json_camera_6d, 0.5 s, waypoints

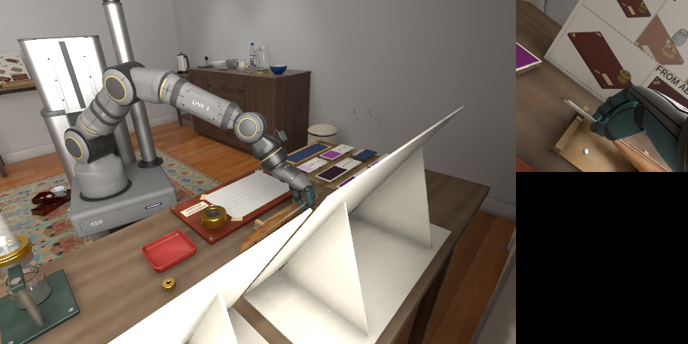R 105 75 656, 21 79 58, 69 30 -66, 1, tips 13 33 104, 18 47 105, 4 47 105. Base. Camera 1144, -5 -89 -45
{"arm": {"position": [0.105, 0.075, 0.656], "rotation": [0.697, -0.534, 0.479, 0.686, 0.302, -0.662], "gripper": 0.001, "thumb": [0.013, 0.033, 0.104], "index": [0.018, 0.047, 0.105], "middle": [0.004, 0.047, 0.105]}, "base": [0.000, 0.000, 0.000]}

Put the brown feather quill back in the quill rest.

{"arm": {"position": [0.106, 0.079, 0.658], "rotation": [0.696, -0.535, 0.479, 0.687, 0.300, -0.663], "gripper": 0.000, "thumb": [0.013, 0.037, 0.103], "index": [0.018, 0.046, 0.104], "middle": [0.004, 0.046, 0.104]}, "base": [0.000, 0.000, 0.000]}
